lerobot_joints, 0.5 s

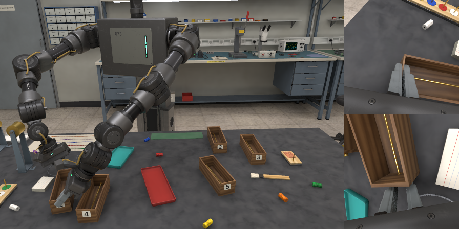R joints 76 18 -114 67 -42 18 -67, 559 -107 24, -10 41 -91, 49 -77 -40, 17. L joints 69 -1 -111 29 -20 19 -103, 729 3 46, 36 -56 -74, -84 -54 0, 3. Torso joints 830. Base. Camera 1261 596 635, -87 -31 -37, -33 94 -2
{"right_j1.pos": 75.5, "right_j2.pos": 17.7, "right_j3.pos": -114.4, "right_j4.pos": 66.8, "right_j5.pos": -42.4, "right_j6.pos": 17.6, "right_j7.pos": -67.0, "right_grip.pos": 15, "left_j1.pos": 68.7, "left_j2.pos": -0.5, "left_j3.pos": -110.8, "left_j4.pos": 29.2, "left_j5.pos": -20.4, "left_j6.pos": 19.5, "left_j7.pos": -102.6, "left_grip.pos": 2, "t1.pos": 829.7, "forward.pos": 0.0, "left.pos": 0.0, "turn_left.pos": 0.0}

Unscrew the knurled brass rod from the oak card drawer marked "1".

{"right_j1.pos": 80.1, "right_j2.pos": 10.9, "right_j3.pos": -120.2, "right_j4.pos": 76.7, "right_j5.pos": -49.1, "right_j6.pos": -5.3, "right_j7.pos": -55.0, "right_grip.pos": 0, "left_j1.pos": 68.6, "left_j2.pos": -0.5, "left_j3.pos": -110.7, "left_j4.pos": 28.9, "left_j5.pos": -20.3, "left_j6.pos": 19.8, "left_j7.pos": -102.7, "left_grip.pos": 0, "t1.pos": 829.2, "forward.pos": 0.0, "left.pos": 0.0, "turn_left.pos": 0.0}
